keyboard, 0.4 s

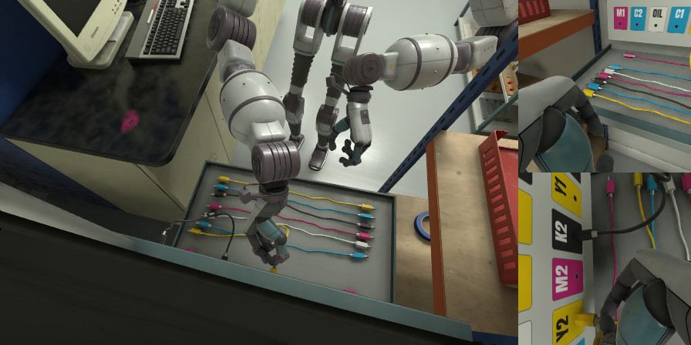R -6 636 89, 36 44 -82, -60 78 16, 0, tips 25 46 133, 28 64 135, 9 55 81. L 190 694 415, -41 89 -21, -45 1 89, 17, tips 24 -32 133, 25 -84 135, 9 -55 93. Base. Camera 1539, -7 88 46, 100 7 0

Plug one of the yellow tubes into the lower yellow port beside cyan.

R> s1 thumb -2 -10 5 index -2 8 7 middle 0 0 5
